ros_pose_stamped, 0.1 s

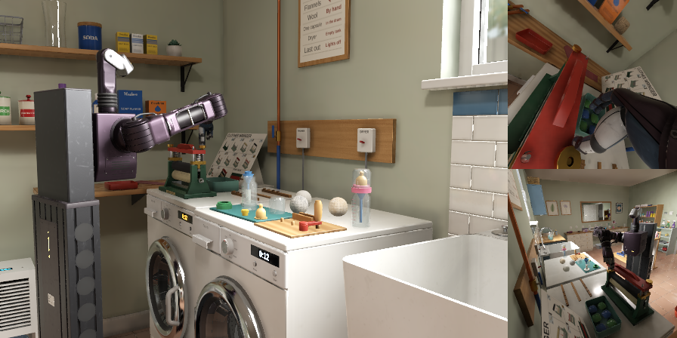R 560 117 1072, 0 0 -100, 58 82 0, 56, tips 19 9 104, 20 77 105, 5 78 105, -8 34 56, -18 33 50. Base. Camera -747 -1478 1157, 71 70 -9, 70 -71 0
pose: {position: {x: 0.5599, y: 0.1171, z: 1.0725}, orientation: {x: -0.303, y: -0.953, z: 0.001, w: 0.001}}
gripper: {position: 0.0561}
thumb: {thumb_x: 0.0185, thumb_y: 0.0090, thumb_z: 0.1045}
index: {index_x: 0.0201, index_y: 0.0773, index_z: 0.1054}
middle: {middle_x: 0.0053, middle_y: 0.0779, middle_z: 0.1049}
ring: {ring_x: -0.0081, ring_y: 0.0341, ring_z: 0.0555}
little: {little_x: -0.0182, little_y: 0.0333, little_z: 0.0497}
base: {forward: 0.0000, left: 0.0000, turn_left: 0.000}

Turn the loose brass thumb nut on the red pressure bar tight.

pose: {position: {x: 0.5571, y: 0.1044, z: 1.0707}, orientation: {x: -0.302, y: -0.953, z: 0.001, w: 0.000}}
gripper: {position: 0.0615}
thumb: {thumb_x: 0.0095, thumb_y: 0.0030, thumb_z: 0.1045}
index: {index_x: 0.0200, index_y: 0.0780, index_z: 0.1058}
middle: {middle_x: 0.0052, middle_y: 0.0776, middle_z: 0.1057}
ring: {ring_x: -0.0081, ring_y: 0.0342, ring_z: 0.0556}
little: {little_x: -0.0181, little_y: 0.0333, little_z: 0.0497}
